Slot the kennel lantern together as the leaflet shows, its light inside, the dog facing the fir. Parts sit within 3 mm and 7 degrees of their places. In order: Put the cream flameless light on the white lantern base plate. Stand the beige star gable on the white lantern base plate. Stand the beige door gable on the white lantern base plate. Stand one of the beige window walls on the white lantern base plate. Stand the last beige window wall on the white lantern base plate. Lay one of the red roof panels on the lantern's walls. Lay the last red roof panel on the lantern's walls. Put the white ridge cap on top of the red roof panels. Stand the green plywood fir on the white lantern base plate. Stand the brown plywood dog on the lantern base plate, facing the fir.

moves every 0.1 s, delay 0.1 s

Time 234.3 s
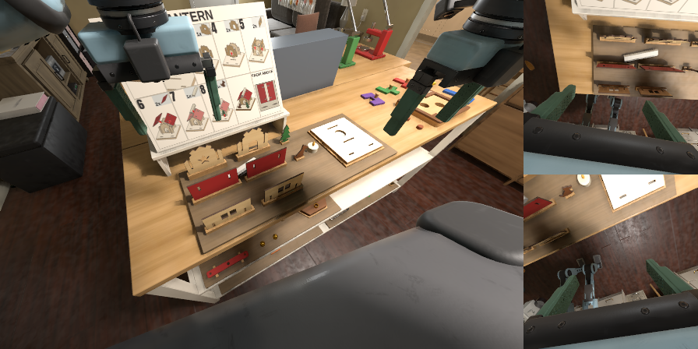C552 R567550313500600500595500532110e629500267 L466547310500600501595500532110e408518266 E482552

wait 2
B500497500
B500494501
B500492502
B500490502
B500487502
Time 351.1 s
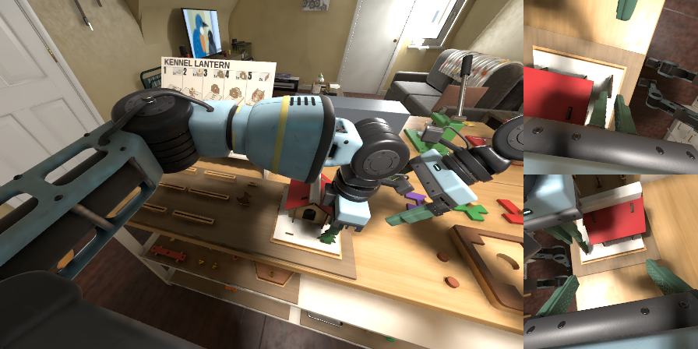C542 R568581314444581515526501596110e631540236 L541591302501600501474501403013e463532306 E515542

L466480500499499497500
L458491516499499496500
L458502527499500496500e449505509
L460508532498500496500e451509506
L461510533498500496500e451511503
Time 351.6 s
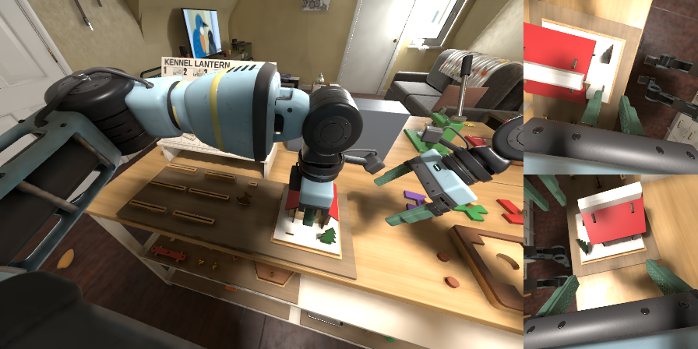C542 R568581314444581515526501596110e631540236 L523582305507600500475502403028e442528310 E515542

L461510534499500496500
L461509533499500496500
L461508533499500496500
L460509534499500496500
L462509533499500496500e467508492
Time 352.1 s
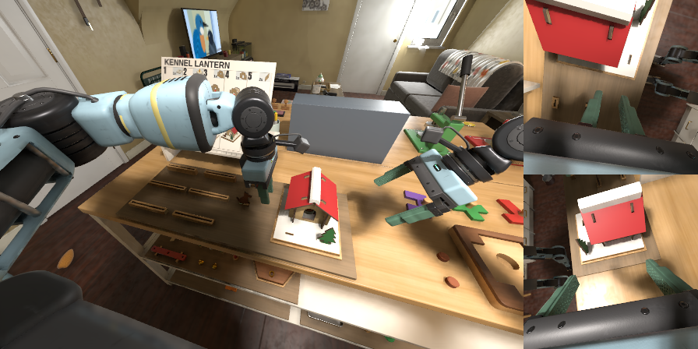C542 R568581314444581515526501596110e631540236 L501587323515599497475501403028e417535310 E515542

L465509530499500497500
L473510523499500498500
L485512513
L495511506500500499500
L499507503
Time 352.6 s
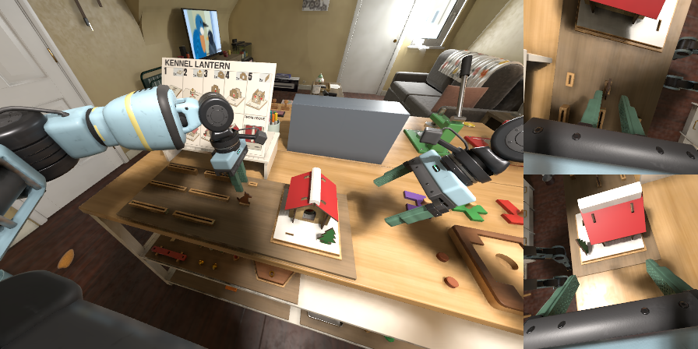C542 R568582314444581515526501596110e631540236 L486593337520598495474501403028e404541306 E515542

L500504501
hold
hold
hold
L502504499
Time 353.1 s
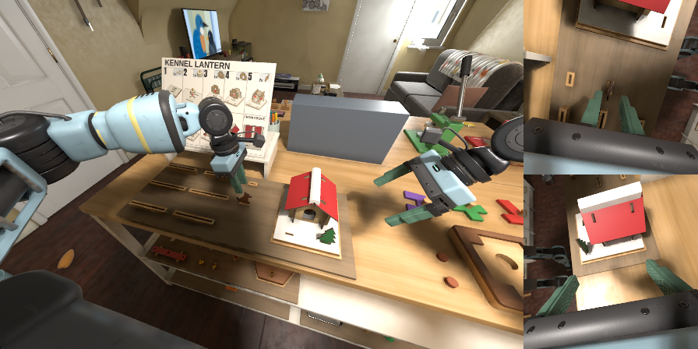C542 R568581314444581515526501596110e631540236 L485595338521598496474501403028e404542306 E515542

L503510499
L504517499
L504520499
L504520499
L503515499
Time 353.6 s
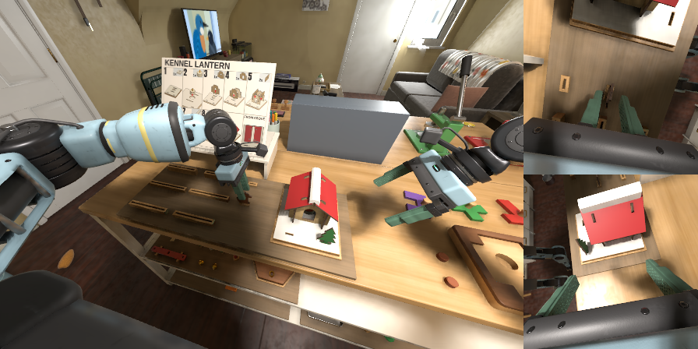C542 R568582314444581515526501596110e631540236 L487603337521598495474501403028e405545307 E515542

L502510500
L501505500
hold
hold
L500500500499500500472
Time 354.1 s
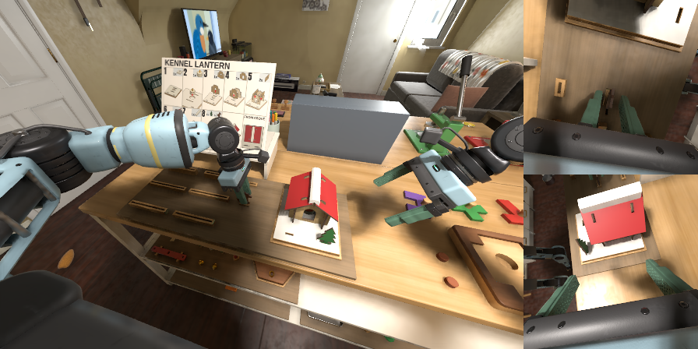C542 R568581314444581515526501596110e631540236 L488607337521598496474501403028e406548307 E515542

Le500496500
hold
hold
hold
L500496499
L500492499
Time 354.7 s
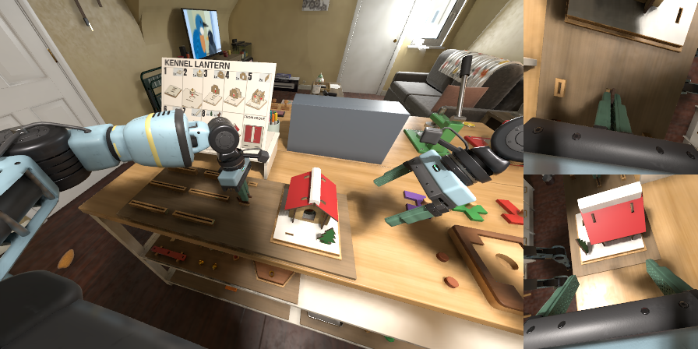C542 R568581314444581515526501596110e631540236 L488607337521598495474500403004e406547307 E515542

L500489500
L500489500
L500492500
L500496500
L500498500
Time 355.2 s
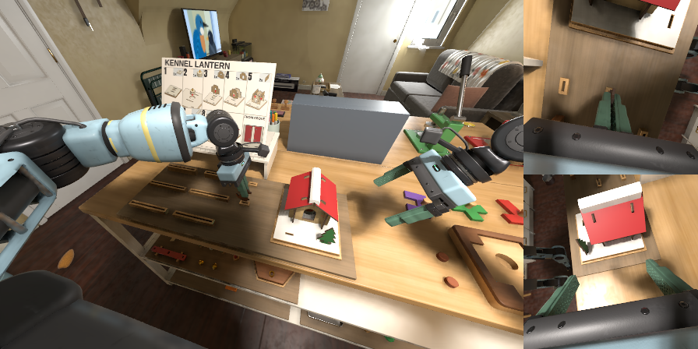C542 R568581314444581515526501596110e631540236 L488602337521598495474500403004e406545307 E515542

hold
hold
hold
L500496497
L500490493
L504483485
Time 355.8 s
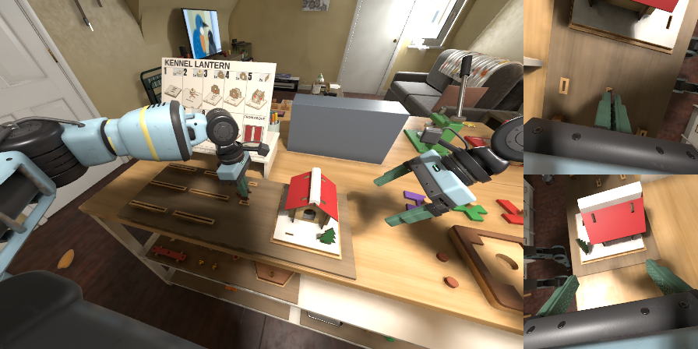C542 R568581314444581515526501596110e631540236 L488601336521598495474500403004e406544307 E515542

L510480477
L521484472
L532491470e522492507
L537497470500500500500e529492508
L538499470e531494507
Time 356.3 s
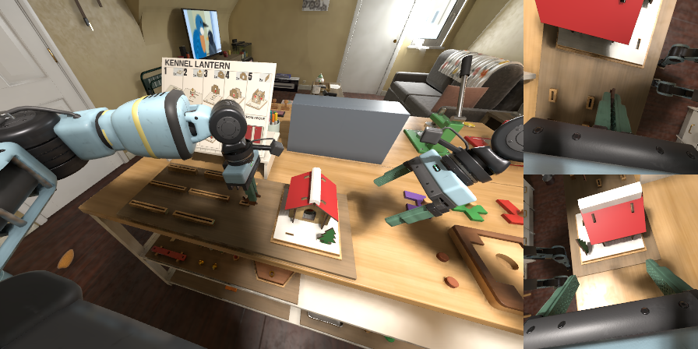C542 R568581314444581514526501596110e631540236 L499592322520598495474500403004e413538309 E515542

L539500470e535497507
L537504471500500500500e536500506
L531510479e530503504
L524513489
L513517496
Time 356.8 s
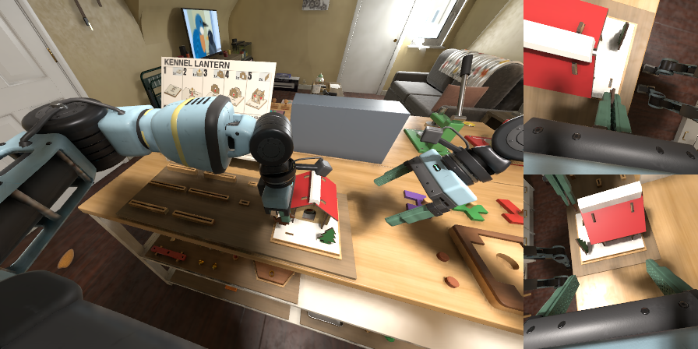C542 R568581314444581515526501596110e631540236 L516594309520598495475501403004e428538312 E515542

L506512501
L502507502501500500500
L500504501
L500502500
hold
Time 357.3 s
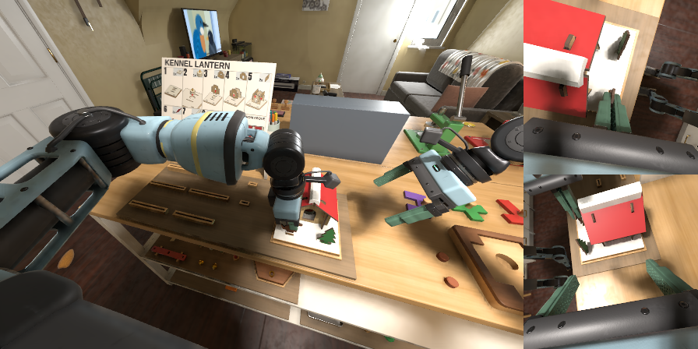C542 R568581314444581515526501596110e631540236 L520600308520598496475501403004e432542312 E515542

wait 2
L500501500
L500503500
L500504500499500499500
L501505500
L501505500
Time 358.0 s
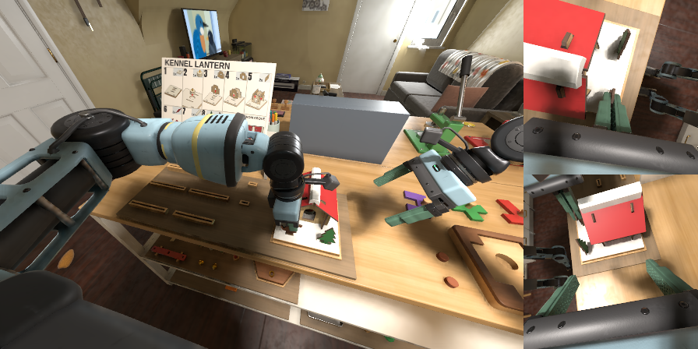C542 R568581314444581515526501596110e631540236 L520601308521598495475501403004e432543312 E515542

L500506500
L500506500
L500505500
L500505500
L500506500
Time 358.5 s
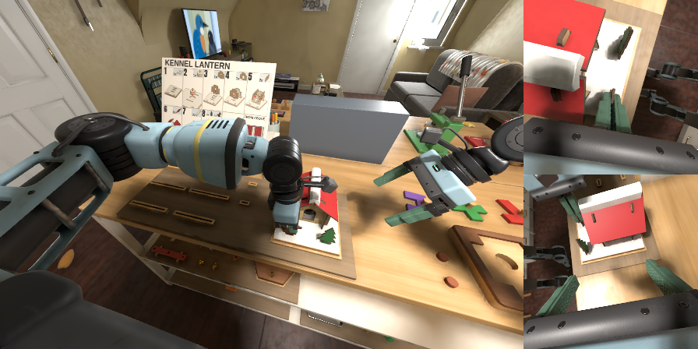C542 R568581314444581515526501596110e631540236 L521604308521598495475501403004e432544313 E515542

hold
hold
L500501500500500500515
L500501500500500500509
hold
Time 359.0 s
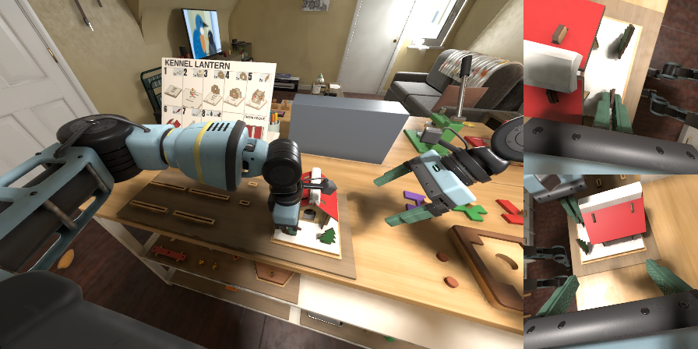C542 R568581314444581515526501596110e631540236 L521605308521598495475500403013e432545313 E515542

hold
L500499500
L499494501
L497487501
L495478501
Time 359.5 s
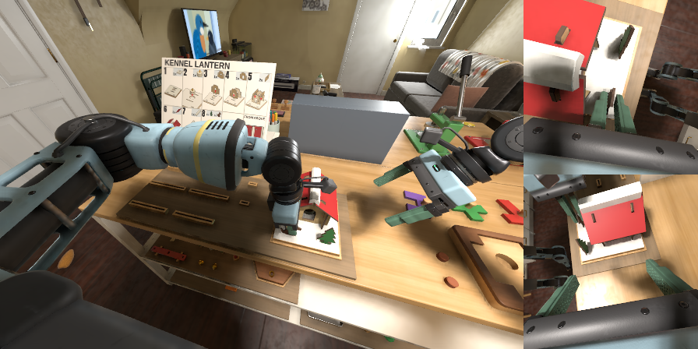C542 R568581314444581515526501596110e631540236 L520603309521598495475501403013e431544312 E515542

L493472502500500501500e494483499
L486467501501500503500e490479498
L478464500501500504500e486476497
L468464500501500507500
L460467499502500509540
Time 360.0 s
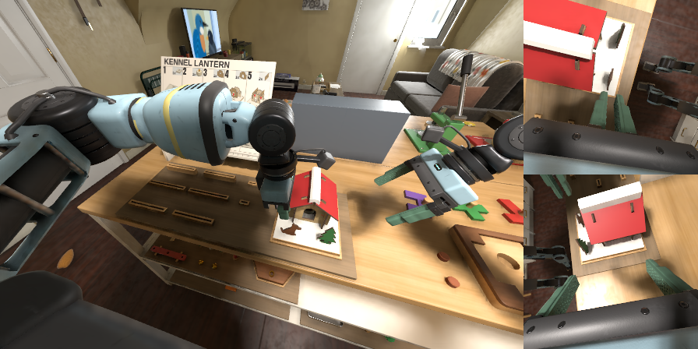C542 R568581314444581515526501596110e631540236 L512586309516599497475501403013e426534311 E515542

L460470499502500510540
L464473499502500509540
L474485500502500507540
L484498500501500505538
L492504500e497498499
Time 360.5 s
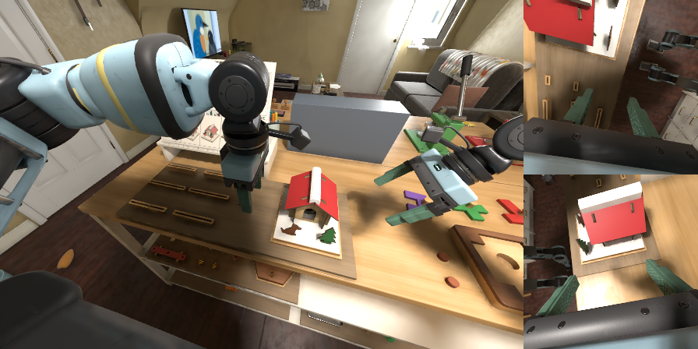C542 R568581314444581515526501596110e631540236 L494573308502600501475501403064e416525308 E515542

L497504500e498497499
Le500500500
L500501500
hold
hold
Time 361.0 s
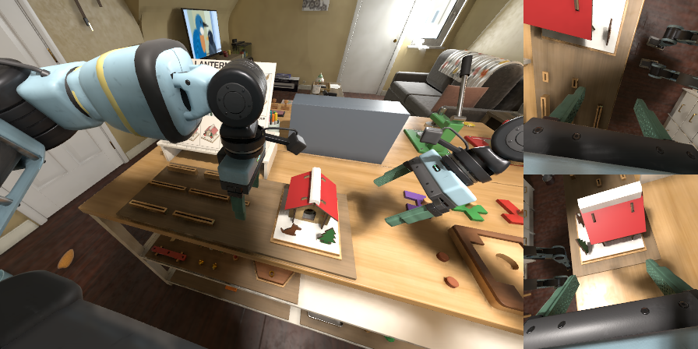C542 R568581314444581515526501596110e631540236 L493575308500600500475500403080e415525307 E515542

hold
hold
hold
hold
hold
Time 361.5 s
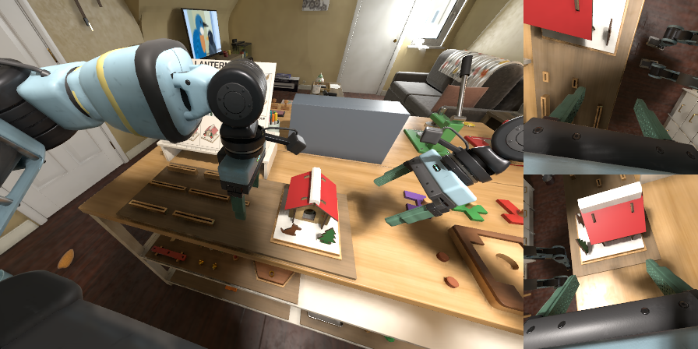C542 R568581314444581515526501596110e631540236 L493575309500600500475500403080e415525307 E515542

hold
hold
hold
hold
hold
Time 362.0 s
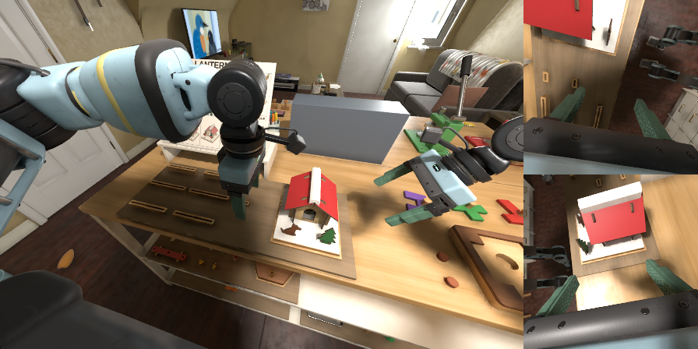C542 R568581314444581515526501596110e631540236 L493575309500600500475500403080e415525307 E515542

done
